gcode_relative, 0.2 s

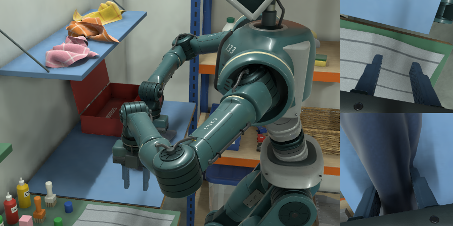R 378 -90 17, 0 1 -100, 100 -5 0, 39. L 342 242 93, 1 0 -100, -100 0 -1, 41. Base. Camera 58 1268 799, 17 -89 -42, -98 -19 0

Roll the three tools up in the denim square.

T1 G91 G1 X2.2 Y21.5 Z-0.5 A0.0 B0.1 C0.6 S35.8
